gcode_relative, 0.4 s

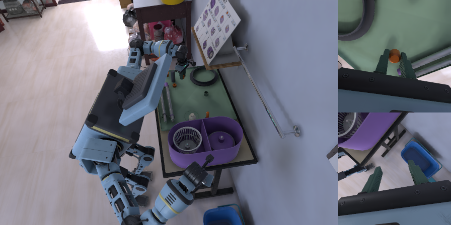R 524 -257 968, 12 35 -93, 95 -32 0, 60. L 348 548 841, 1 -1 -100, -45 -89 1, 25. Base. Camera 511 -683 1959, -15 62 -77, 99 14 -7

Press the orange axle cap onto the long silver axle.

T2 G91 G1 X16.8 Y-84.0 Z36.2 A-2.0 B-1.3 C-3.2 S0.0
